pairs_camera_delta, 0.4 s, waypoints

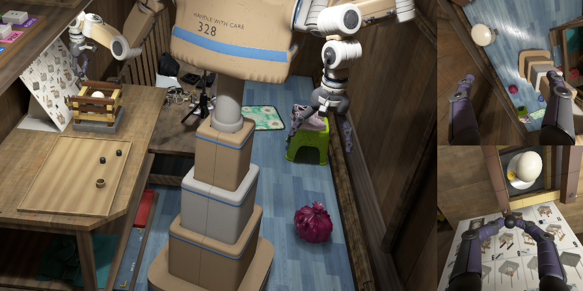R -577 -304 1958, -7 82 56, -32 52 -79, 14, tips 0 -16 145, 0 15 145. L 258 -14 1178, -7 81 58, -92 -28 28, 126, tips 0 75 146, 0 -74 147. Base. Camera 1113, 7 -82 -57

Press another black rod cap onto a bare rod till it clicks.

R: position x=-2 y=-4 z=+9 rotation rx=+0.7 ry=-0.4 rz=-0.2 grip=-14 thumb thumb_x=+0 thumb_y=+23 thumb_z=-11 index index_x=+0 index_y=-32 index_z=-18 | L: position x=+0 y=+1 z=+0 | base forward=+0 left=+0 turn_left=+0.0
